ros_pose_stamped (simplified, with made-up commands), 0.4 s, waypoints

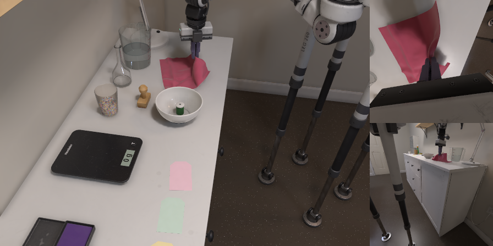R 592 -300 924, -1 0 -100, -89 46 1, 3. Camera 1266 575 1575, -44 -60 -67, -82 57 2
pose: {position: {x: 0.5919, y: -0.3000, z: 0.9240}, orientation: {x: 0.521, y: -0.853, z: -0.002, w: 0.007}}
gripper: {position: 0.0028}

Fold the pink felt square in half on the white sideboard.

pose: {position: {x: 0.6519, y: -0.3231, z: 0.9080}, orientation: {x: 0.504, y: -0.864, z: 0.000, w: 0.006}}
gripper: {position: 0.0045}
